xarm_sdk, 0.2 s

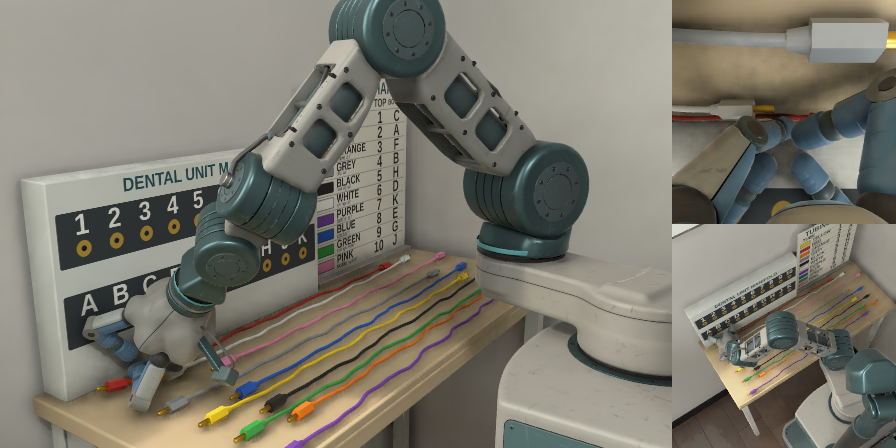R 606 253 837, 67 0 -74, 53 71 47, 0, tips 0 2 157, 21 0 125, 0 21 124, -21 0 125. Camera -71 745 1212, 58 -79 -23, -81 -59 -1
arm.set_servo_cartesian([606.1, 253.3, 837.4, 147.7, 28.4, 126.5])
arm.set_gripper_position(1)
arm.move_thumb(0.0, 1.7, 156.9)
arm.move_index(20.9, 0.0, 124.6)
arm.move_middle(0.0, 21.0, 124.3)
arm.move_ring(-20.9, 0.0, 124.6)

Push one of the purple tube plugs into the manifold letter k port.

arm.set_servo_cartesian([601.6, 253.4, 836.7, 148.8, 27.3, 127.1])
arm.set_gripper_position(12)
arm.move_thumb(0.0, -0.8, 158.3)
arm.move_index(21.5, 0.0, 125.1)
arm.move_middle(0.0, 21.5, 124.8)
arm.move_ring(-21.5, 0.0, 125.1)
